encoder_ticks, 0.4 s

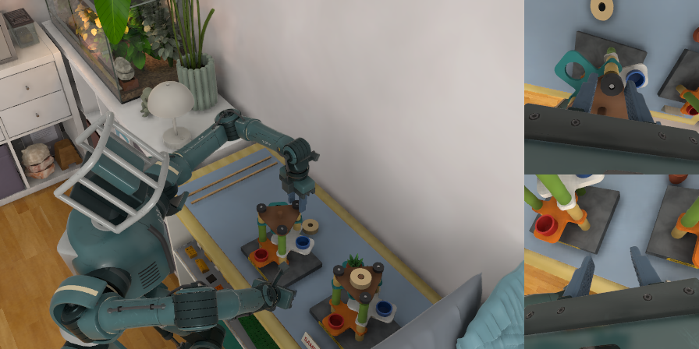R joints 118 4 -139 103 -101 -3 36, 436 105 126, 15 69 -71, 98 -22 0, 53. L joints 94 69 -80 105 -85 103 87, 426 349 230, 0 0 -100, 77 -64 0, 40. Torso joints 322. Base. Camera 654 -850 1480, -20 71 -68, 97 24 -3
3390,2088,464,3221,896,2010,2460,53,3118,2830,1137,3246,1081,3215,3043,40,322,0,0,2048

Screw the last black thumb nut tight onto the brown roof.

3390,2089,465,3222,896,2011,2460,53,3113,2827,1143,3243,1082,3221,2986,29,322,0,0,2048
